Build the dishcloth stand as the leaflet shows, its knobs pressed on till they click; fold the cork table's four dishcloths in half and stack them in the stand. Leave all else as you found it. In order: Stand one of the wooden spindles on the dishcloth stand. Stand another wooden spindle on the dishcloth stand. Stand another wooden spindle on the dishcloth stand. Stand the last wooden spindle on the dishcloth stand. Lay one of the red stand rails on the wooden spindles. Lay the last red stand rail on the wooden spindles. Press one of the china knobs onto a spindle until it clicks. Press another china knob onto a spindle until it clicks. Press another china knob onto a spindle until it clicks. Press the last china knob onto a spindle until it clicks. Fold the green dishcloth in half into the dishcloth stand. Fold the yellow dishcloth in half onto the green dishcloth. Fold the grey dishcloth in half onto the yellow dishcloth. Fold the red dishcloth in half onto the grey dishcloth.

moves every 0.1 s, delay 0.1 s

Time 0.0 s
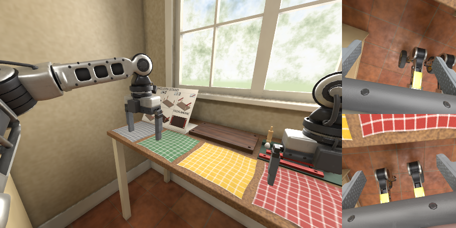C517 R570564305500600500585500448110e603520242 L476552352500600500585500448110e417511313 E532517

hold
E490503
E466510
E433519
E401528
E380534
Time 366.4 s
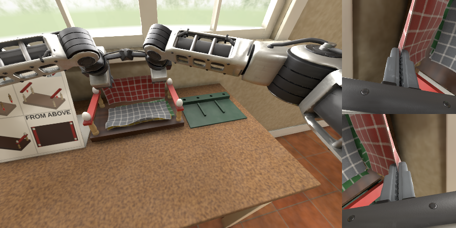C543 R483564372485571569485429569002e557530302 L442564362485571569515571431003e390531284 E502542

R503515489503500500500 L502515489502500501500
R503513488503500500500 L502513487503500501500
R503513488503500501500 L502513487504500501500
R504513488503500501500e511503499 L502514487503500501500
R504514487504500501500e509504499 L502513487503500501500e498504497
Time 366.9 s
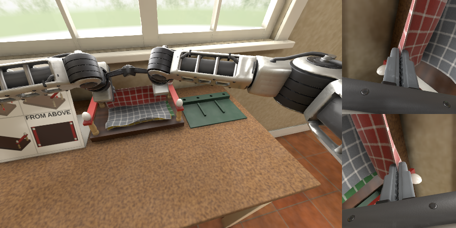C543 R485572365484567573486426565002e563533302 L443572356484566573514575435003e388535281 E502542

R503513487504500500500e508508499 L502513487504500501500e498501497
R503513487504501500500e507510499 L502513487504500501500e497507496
R504512488504501501500e506507499 L503512487504499501500
R504513487504500501500e508510498 L503512487504499501500
R504512487504500501500e507511498 L502512487504500501500
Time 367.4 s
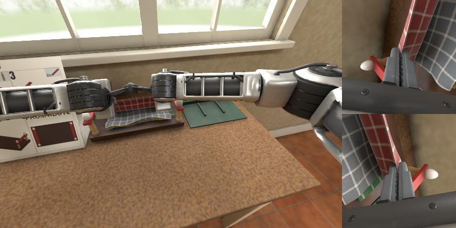C543 R486578359483561577487421560002e566536301 L444578349483561577513579440003e387537280 E502542

R503511486504500501500e506509498 L502512486504500501500
R503512486504500500500e506510498 L502512485504500501500
R504511486505501500500e505509498 L503511485504500501500
R504510486505501501500e505509498 L502511486504500501500
R504509488504500501500e505508498 L502509487503500501500
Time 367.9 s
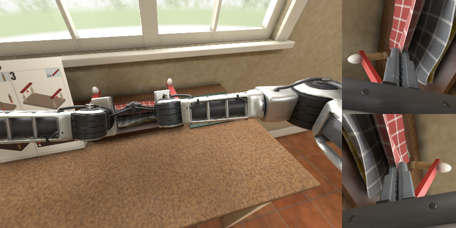C543 R488586350482554582488416552002e569544300 L446586341482554582512584447003e387543279 E502542

R503508490503500500500e503505499 L502508489503499501500
R503505492e501505499 L501505492
R502503495501501500500e501505499 L500504495501500501500
R501502498e500501500 L500502497
hold
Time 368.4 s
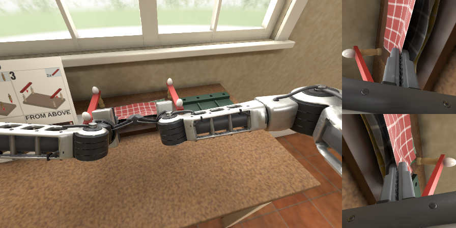C543 R489589345481550584489414549002e570546300 L447589336482550585511587451003e388546279 E502542

hold
hold
R501499501500500500516 L499499501500499500516
R501498500 L499498500
R500496496499500500500 L501496496499500500500
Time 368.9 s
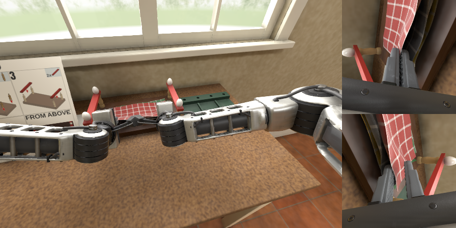C543 R490589345482550585490413549018e570546299 L447589336481550585511587451019e388546279 E502542

R501495491498500499500 L502495492497500500500
R502493488495500499500 L503492489495500499500
R503490488493500498504 L504490488494500498504
R504489489491500498500 L503490489491500498500
R504490491489500498503 L502491491488500498503
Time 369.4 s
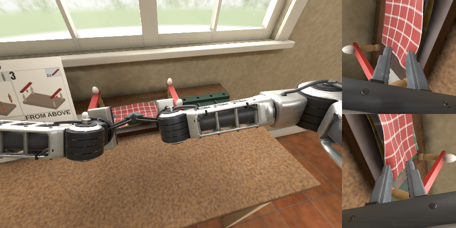C543 R491584339483559579487419558022e572542300 L448584330482559579513581442023e387543279 E502542

R504491492488500497500 L502491491487500498500
R504491492487500497503 L502490491488500497503
R504491492487500497500 L502490491488500497500
R505491491487500497508 L502491491487500497507
R507490490488500497500 L501491489487500497500
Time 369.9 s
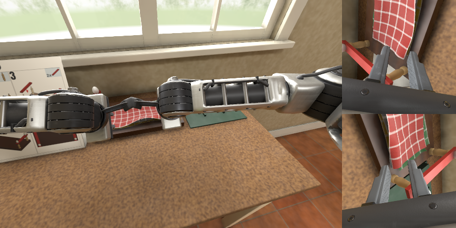C543 R494579335487577562483437575036e573536300 L450579325486577562517564425036e386537279 E502542

R511490489488500498511 L500491487488500497512
R516491488487500498500 L500491484488500497500
R519492487487500497512 L499491483487500497511
R519492487488500497500 L498491482487500498500
R519491487488500497507e513490495 L498492482488500498508
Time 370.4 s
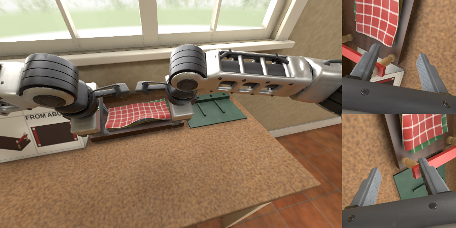C543 R502574328491590542480457588059e579532298 L449574316491590542520543412059e384533277 E502542

R517492489489500498500 L499493485489500498500e496492496
R514494491491500498504 L498494487491500498503
R511496493493500498500 L499495490493500499500
R507497495495500499500 L499497493495500499500
R504498498
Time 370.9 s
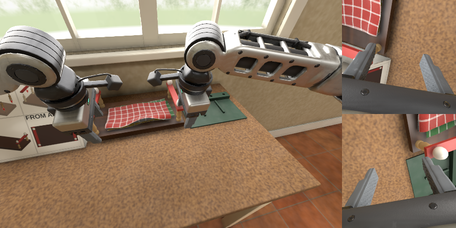C543 R509571323494596528479471593070e583529296 L449571310494596528520529406070e383530275 E502542

hold
hold
hold
R495501501499500499497
R489502502498500499490
R483503504497500499500 L500500500
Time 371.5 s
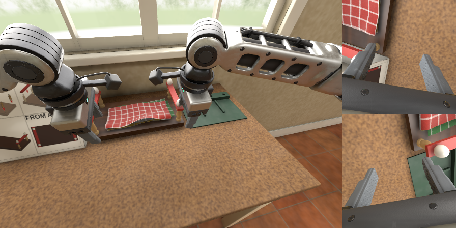C543 R508571323494596526479473594060e581529297 L448571309494596527521528406070e383530275 E502542

R478504506497500499490
R472504507497500499500
R468505508496500500490
R466505509495500500500
R466506510495500499491
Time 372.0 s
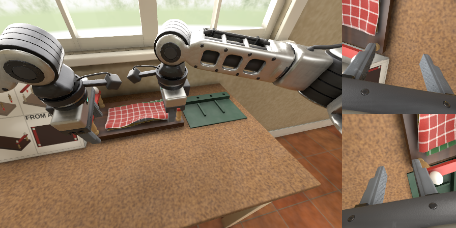C543 R494573327496598519479481596040e564530302 L449571309494596527521528406070e383530275 E502542

R468508511495500499500
R471510514495500499492
R475513519494500499500
R478516522493500499494
R481518522494500499500
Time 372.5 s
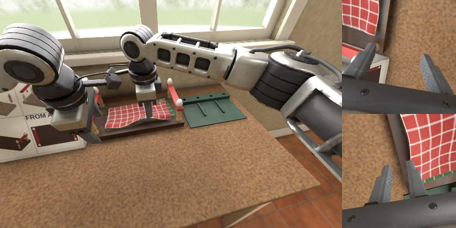C543 R479578334498600509478491597023e546531302 L449571309494596527521528406070e383530275 E502542

R484519520495500499500
R490521513497500499500
R496522507
R499518504
R500514502
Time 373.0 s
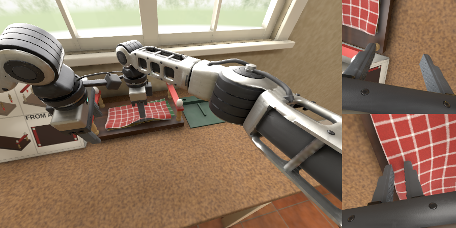C543 R472589342500600500478500598017e528536297 L449571309494596527521528406070e383530275 E502542

R500510500
R500508500
R500507501
R501507501
R501505500500500500497 L500500500
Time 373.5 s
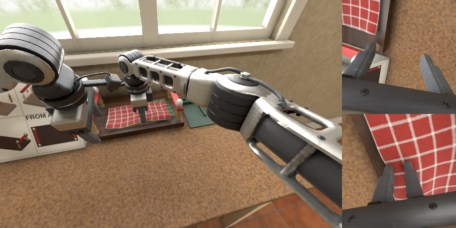C543 R471595343500600500478500598017e527539297 L449571309494596527521528406070e383530275 E502542

R500503500
hold
hold
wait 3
R500497499
R500492499
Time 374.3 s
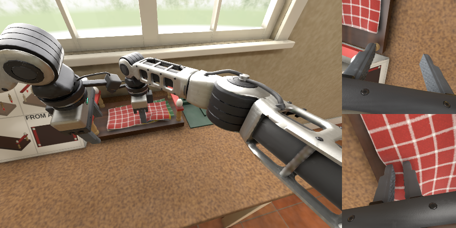C543 R471595343500600501478499598014e528539297 L448571309494596527521528406070e383530275 E502542

R500485500499500500503
R501479499500500500508
R505476494502500500500e518485507
R510477489503500501508
R514479485504500501500
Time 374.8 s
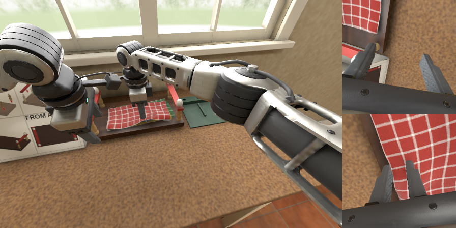C543 R472586341500600502478498598022e531534298 L449571309494596527521528406070e383530275 E502542

R516480481505500502508
R517481480506500501500
R518481481506500501508
R521485481504500501500
R524489482502500501508
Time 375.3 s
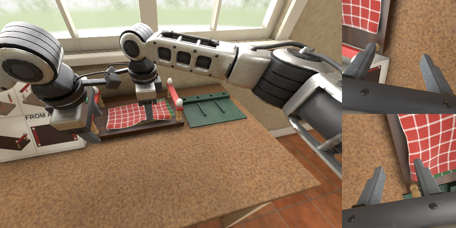C543 R481575332497599512478487597046e550529302 L449570309494596527521528406070e383530275 E502542

R526492483
R528494483501500500508
R529494483
R527494484500500500505
R523495486500500500500
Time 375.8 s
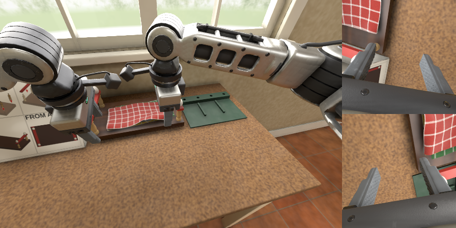C543 R497570321496599516479483596067e571528300 L448570309494596527521528406070e383530275 E502542

R520497488500500499503e521495494
R515498491500500499500e516495495
R510498494e510499497
R505498497500500500500
hold
